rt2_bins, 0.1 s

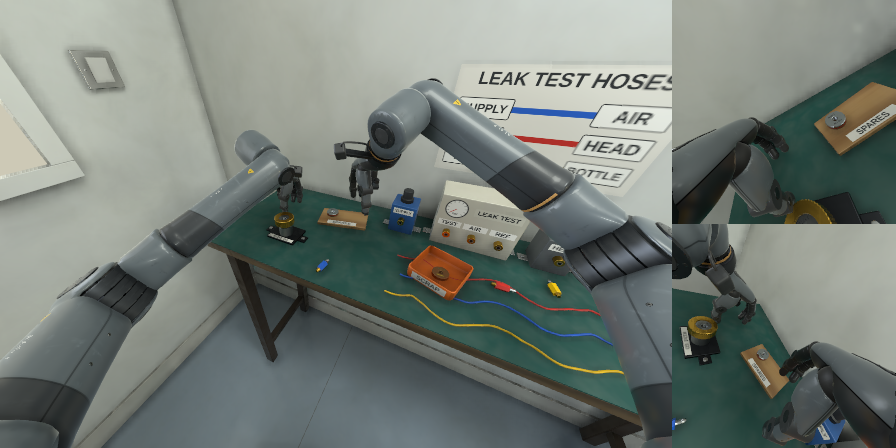R 616 -43 144, 0 1 -100, 99 17 0, 64, tips 17 6 124, 27 86 125, 6 87 125, -13 40 67. L 720 153 64, 0 -1 -100, -99 16 0, 54, tips 7 -16 123, 27 -86 125, 6 -86 125, -13 -40 67. Base. Head 2 36. Camera 140 4 416, 81 2 -59, 3 -100 0

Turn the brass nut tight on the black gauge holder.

0 128 128 128 128 128 128 85 128 128 128 128 128 128 128 128 128 128 128 128 118 128 128 128 128 135 94 129 128 128 128 128 128 128 128 128 128 128 128 128 128 127 128 128
